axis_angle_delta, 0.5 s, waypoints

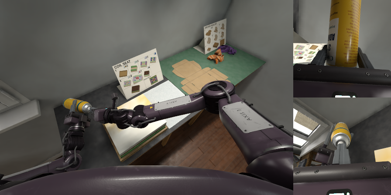R 421 277 310, 41 85 -35, 53 -53 -66, 0. L 471 369 276, 99 15 7, -13 43 89, 65. Base. Head 0 54. Camera 128 6 816, 59 0 -81, 0 -100 0

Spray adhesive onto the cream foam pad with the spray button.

right position: -0.4 -1.2 0.6; rotation: -0.57 0.37 -0.73 0.6; gripper: 0.0
left position: 0.4 0.2 0.0; rotation: -0.17 -0.38 -0.91 0.5; gripper: 5.5
base: -0.1 0.0 0.0
head: -0.4 0.0
